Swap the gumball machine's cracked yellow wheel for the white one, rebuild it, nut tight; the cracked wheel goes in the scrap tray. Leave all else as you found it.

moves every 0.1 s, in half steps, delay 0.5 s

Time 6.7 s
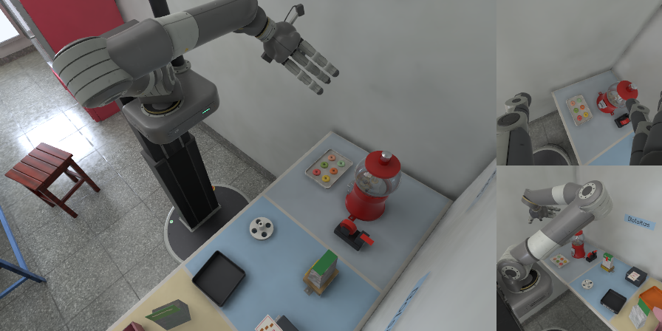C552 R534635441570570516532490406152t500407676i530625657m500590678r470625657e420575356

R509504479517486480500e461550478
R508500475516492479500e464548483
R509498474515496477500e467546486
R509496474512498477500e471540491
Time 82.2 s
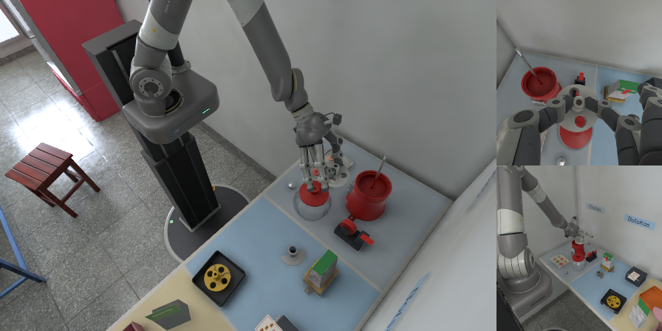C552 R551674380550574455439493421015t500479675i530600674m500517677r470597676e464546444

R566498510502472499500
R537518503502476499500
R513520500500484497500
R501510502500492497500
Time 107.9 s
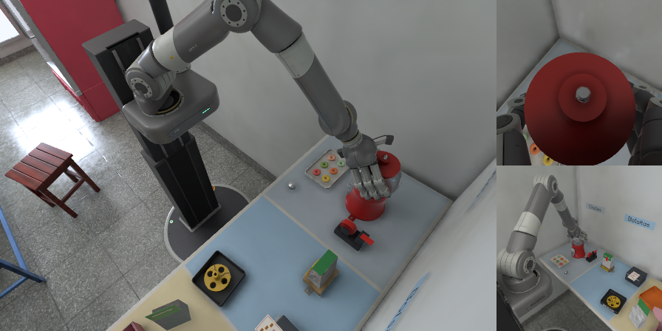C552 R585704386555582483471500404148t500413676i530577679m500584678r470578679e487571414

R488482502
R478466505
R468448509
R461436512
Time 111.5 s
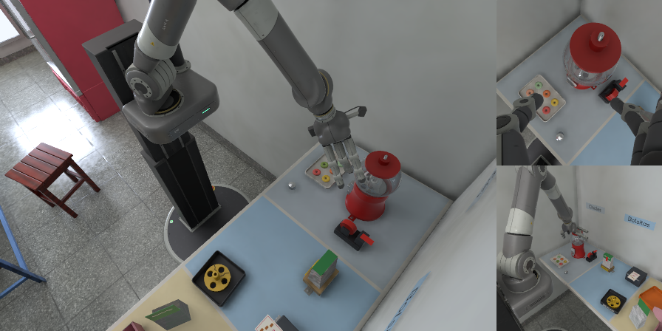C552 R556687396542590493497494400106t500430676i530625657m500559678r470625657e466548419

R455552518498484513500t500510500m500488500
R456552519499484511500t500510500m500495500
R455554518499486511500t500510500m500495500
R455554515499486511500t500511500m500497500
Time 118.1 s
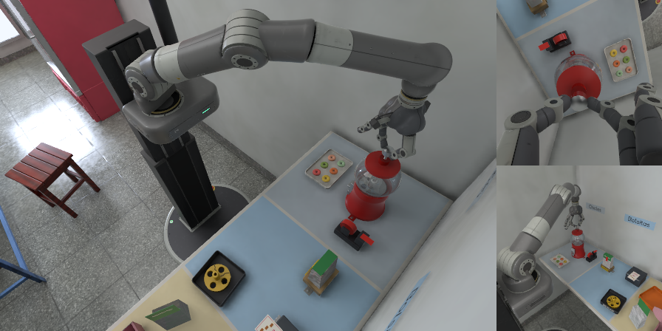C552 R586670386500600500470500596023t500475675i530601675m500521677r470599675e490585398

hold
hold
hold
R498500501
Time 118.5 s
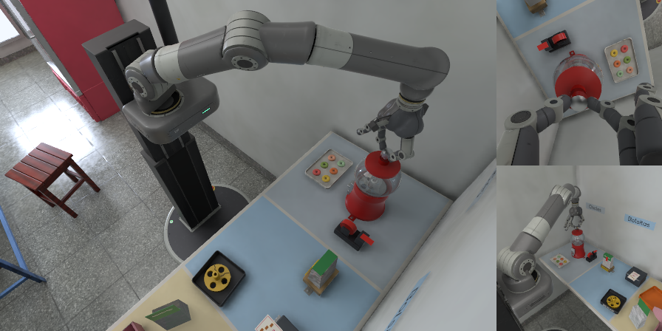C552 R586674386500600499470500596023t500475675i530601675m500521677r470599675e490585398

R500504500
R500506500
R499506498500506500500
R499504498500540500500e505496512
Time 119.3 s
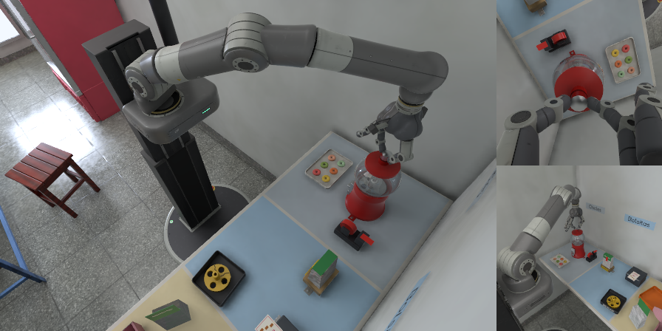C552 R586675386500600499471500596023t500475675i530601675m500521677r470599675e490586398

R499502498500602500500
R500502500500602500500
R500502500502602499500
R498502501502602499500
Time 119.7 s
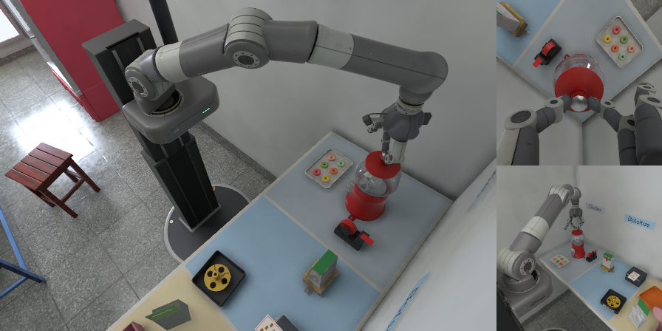C552 R586676386500600499528501596023t500475675i530601675m500522677r470599675e491585401

R498502501500602500500
R500502500500602500500
R500502500500602500500
R500502500500602500500
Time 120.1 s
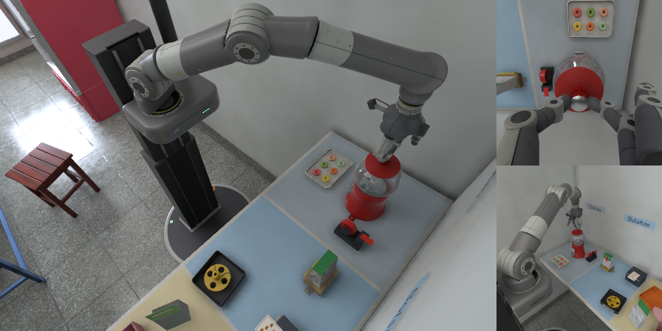C552 R586676386500600500588500548023t500475675i530601675m500522677r470599675e492584404

R500502500500602500500
R498502501502602499500
R498502501500600500500
R500502500500600500500
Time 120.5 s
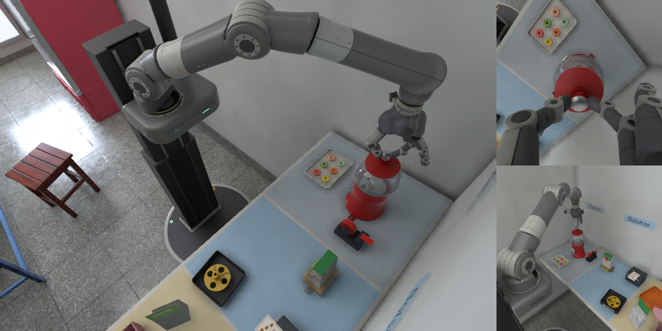C552 R586676385500600500596500472023t500476675i530601675m500522677r470599675e493583408

R500502500500602500500
R498502501500602500500
R500502500500602500500
R500502500500602500500
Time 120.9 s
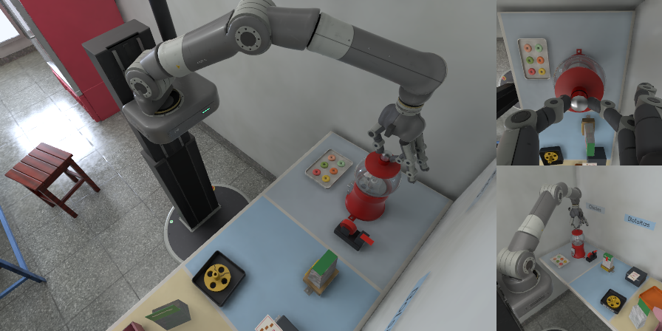C552 R586676385500600500548500412023t500476675i530601675m500522677r470599675e494582412

R500502500498604501500
R500502500498606501500
R500502500500606500500
R500500500500606500500
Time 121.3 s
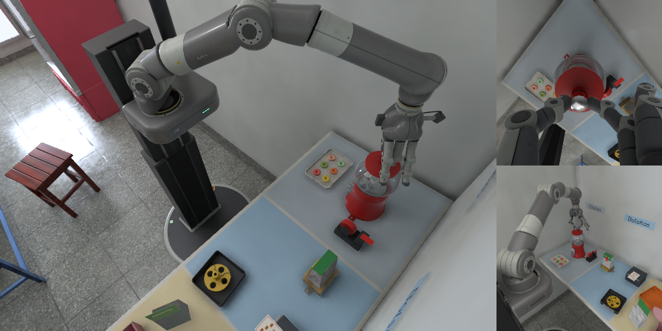C552 R586676386500600500472500404023t500476675i530601675m500522677r470599675e495582416

R500500500500606500500
R500502500498606501500
R500500500498576501500
R500500500500534500500
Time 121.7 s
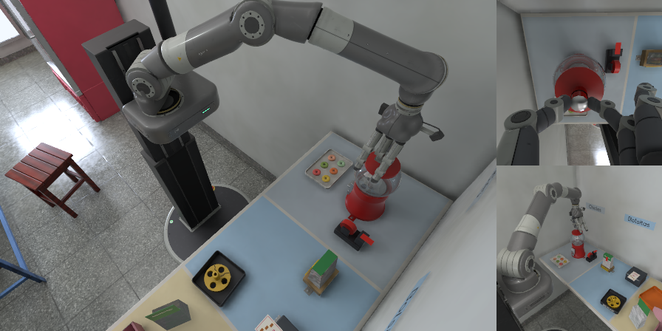C552 R586676386500600500412500453023t500476675i530601675m500522677r470599675e497583421

hold
hold
hold
Ri500506497m500472488r500499500
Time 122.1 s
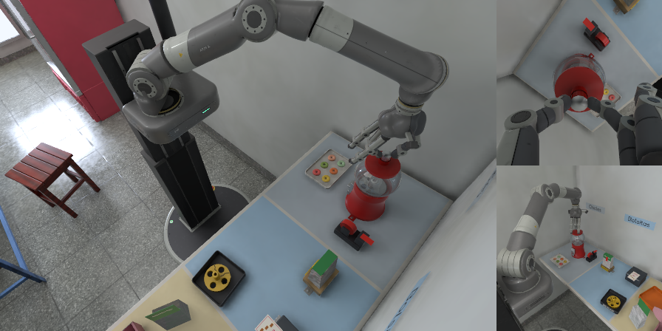C552 R586676386499600500404500530023t500476675i530601675m500522677r470599675e498585425

Rt500509497i500503498m500486495
Rt500499500i500499500m500500501r500501500
Rt500498500i500496502m500501500r500501500
Rt500497500i500495503m500502500
R500502500t500497500i500497502m500503499
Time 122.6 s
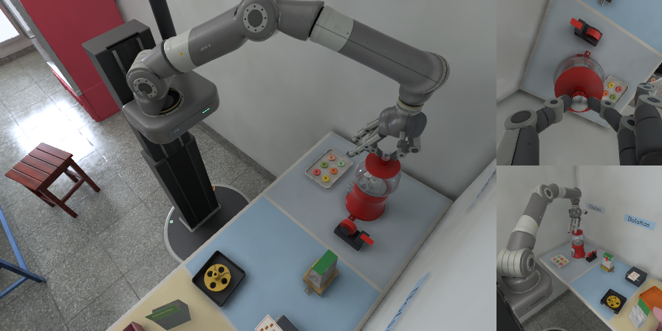C552 R586676386500600500407500537023t500476675i530601675m500522677r470599675e498585425

Rt500496500i500501500m500504500r500503498
Rt500497500i500506497m500504500r500506497
Ri500513491r500514491
R499500498500472500500i500517488r500518488e495494488
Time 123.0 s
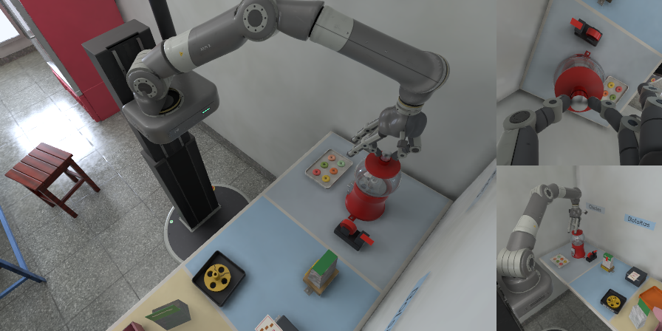C552 R586676386500600500407500537028t500473675i530600675m500524678r470599675e498585425

R499500498500428500500t500499501i500513491m500501500r500517488
R499498498500402500500i500511492r500512491
R498500501500394500500i500511490r500506494
R500500500500394500500i500509492r500503497
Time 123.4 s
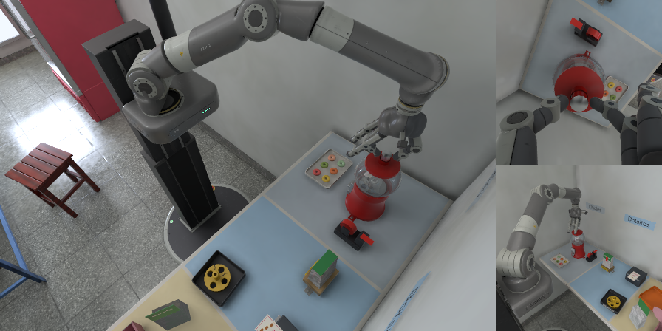C552 R586676386500600500407500537035t500470675i530604673m500528678r470605672e498585425

R500500500500394500500i500505496
R500498500502394499500i500505496r500502498
R500498500502396499500i500505496
R500498500500398500500
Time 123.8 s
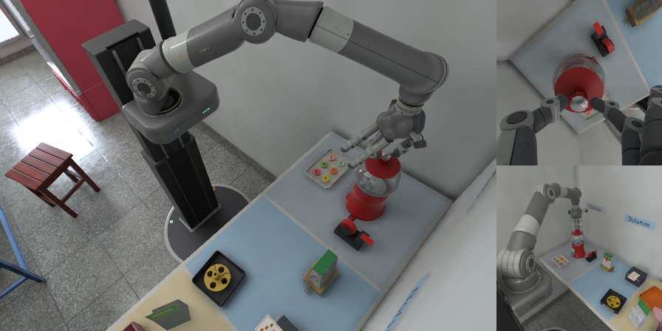C552 R586676386500600500404500471037t500469676i530618663m500529678r470622660e497583421

R499500498500400500500i500502498
R500500500500398500500
R499500498500398500500
R500500500500400500500
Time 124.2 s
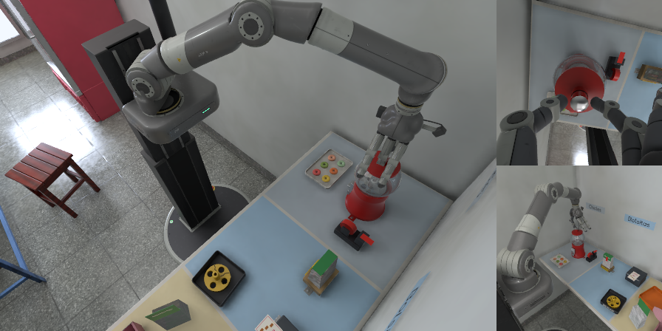C552 R586676386501600500455500411037t500469676i530623659m500529678r470624657e495582416

R500500500500400500500
R498500501500398500500
R499500498500400500500
R500498500500400500500
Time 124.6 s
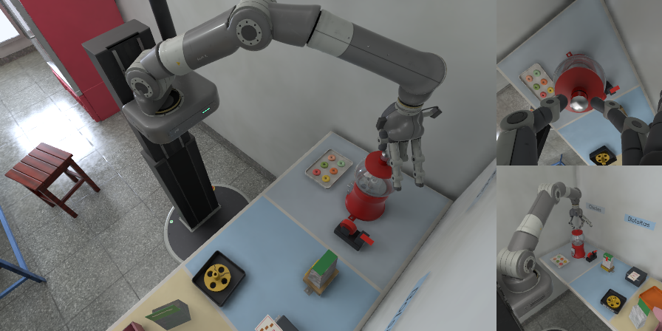C552 R586676386501600500531500405037t500469676i530624657m500529678r470624657e494582412

R499500498500398500500
R500500500500398500500
R500500500500400500500
R500498500500400500500
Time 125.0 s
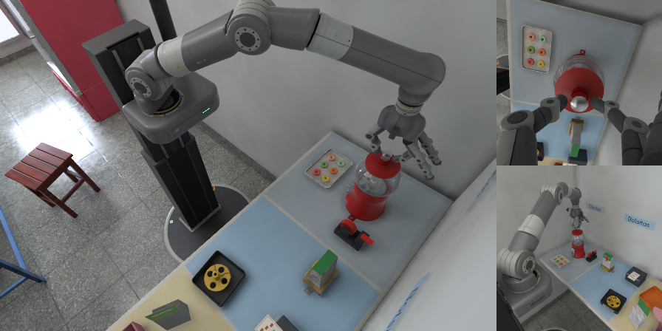C552 R586676386501600500589500454037t500469676i530625657m500529678r470624657e493582408

R500498500500400500500
R500500500500398500500
R500502500498398501500
R499500498498400501500
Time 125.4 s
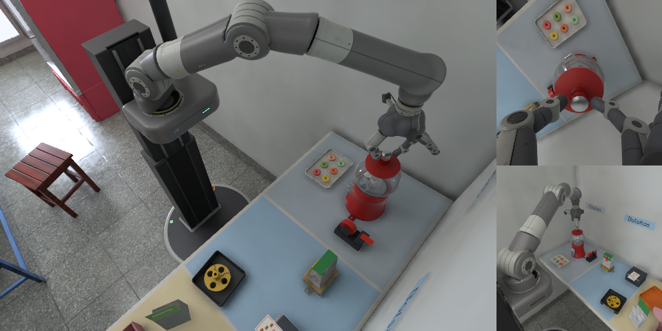C552 R586676386500600500595499530037t500469676i530625657m500529678r470624657e492583405

R500500500500400500500e496510483
R500500500500402500500
R499500498500416500500
R498498501500452500500
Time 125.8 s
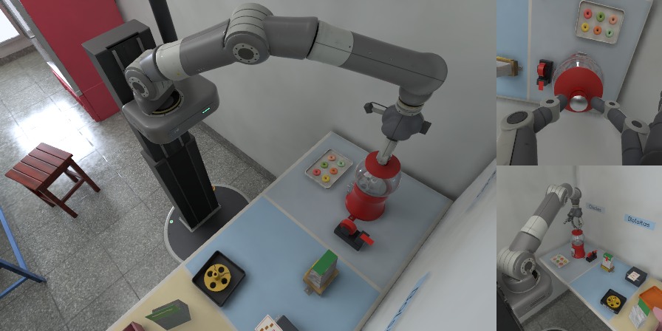C552 R586676386500600500546500589037t500469676i530625657m500529678r470624657e492584402

R498500501
hold
hold
hold
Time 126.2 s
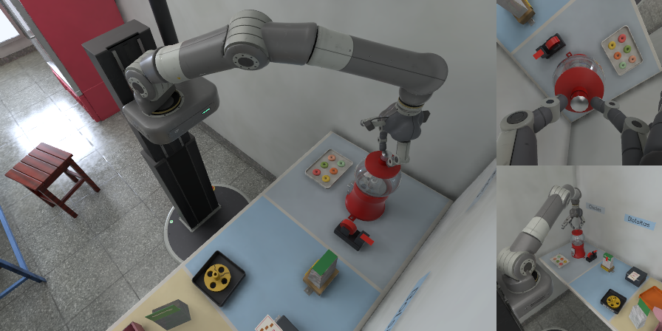C552 R586676385500600500476500597037t500469676i530625657m500529678r470624657e491586399

Rt500502500m500499500
Rt500505500m500495500
Rt500505500
Rt500505500m500495500
Rt500505500m500495500
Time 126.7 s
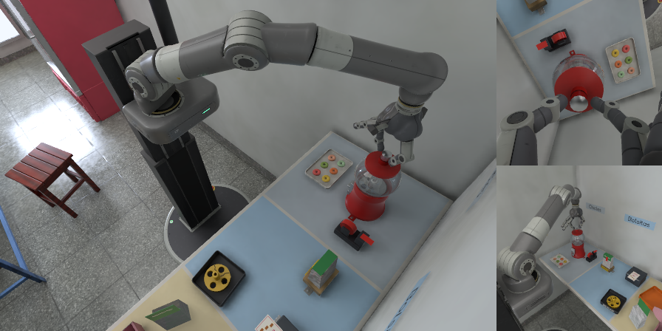C552 R586676386500600500470500595037t500469676i530625657m500529678r470624657e491586399

Rt500507498i500499501m500490497r500499501
Rt500517494i500494505m500475490r500496504
Rt500524489i500493506m500464482r500493506
Rt500522490i500493506m500467484r500492506
R500498500500530500500t500522491i500492506m500468485r500492506
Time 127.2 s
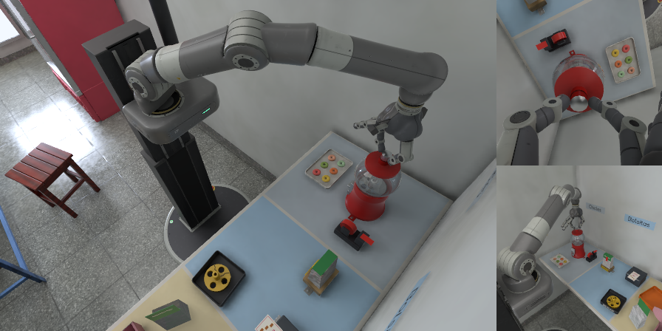C552 R586676386500600500470500595027t500474676i530625657m500524678r470624657e491586399

R500498500500570500500t500521492i500492506m500468486r500492506
R500498500500592500500i500492506r500492505
R500498500500598500500i500492505r500492505
R500498500500598500500i500492505m500469486r500492505
R500498500500598500500i500495503r500492505
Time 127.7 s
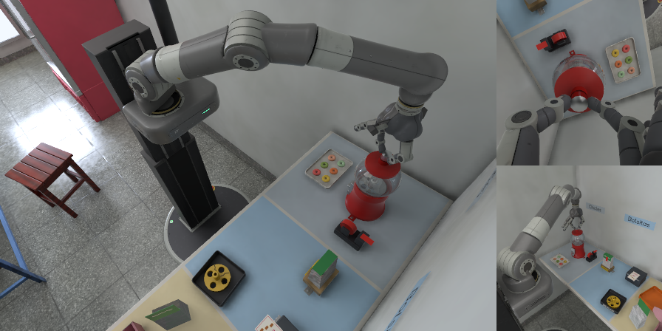C552 R586676386500600500473500596023t500476675i530618663m500522677r470617663e491586399

R500498500500600500500t500520492i500494503r500492505
R500498500500602500500m500470487r500491504
R500498500500602500500i500496502r500494503
R498498501500602500500i500496502r500495502
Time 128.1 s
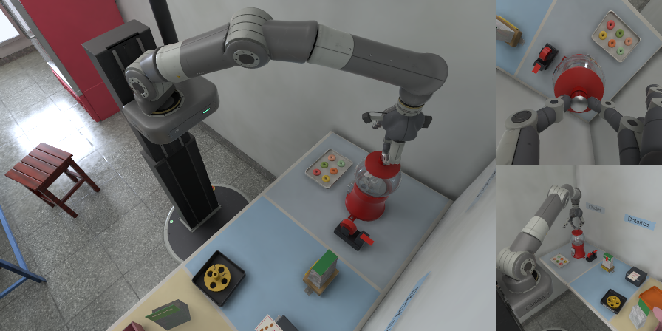C552 R586676386500600500541500591023t500476675i530607670m500522677r470608669e492585402

R500498500500602500500
R500498500500600500500e502496509
R500498500500600500500i500497501
R500498500500602500500
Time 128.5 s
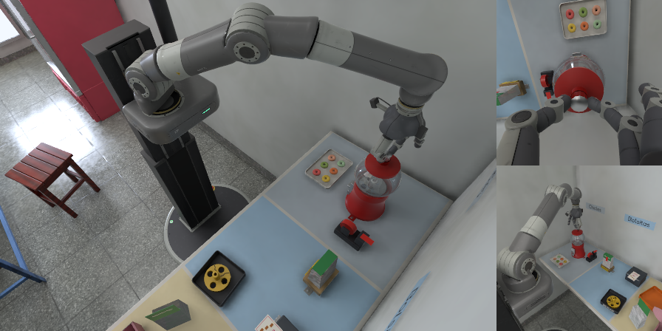C552 R586676386500600501593500537023t500475675i530601674m500522677r470597675e492584405

R500498500500602500500
R500498500500602500500
R498498501500602500500
R498498501500600500500
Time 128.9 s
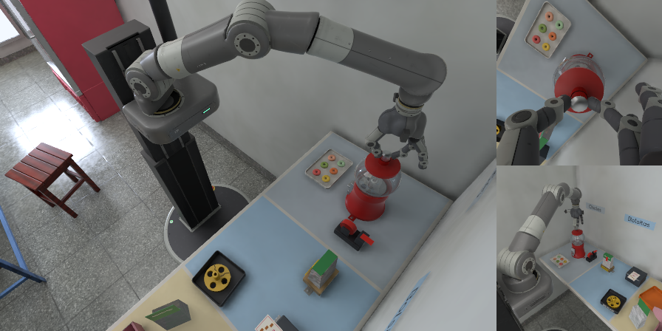C552 R586676386500600501592500461023t500476675i530598675m500522677r470595676e493583408

R500498500500600500500
R500498500500602500500
R498498501500602500500
R498498501500602500500
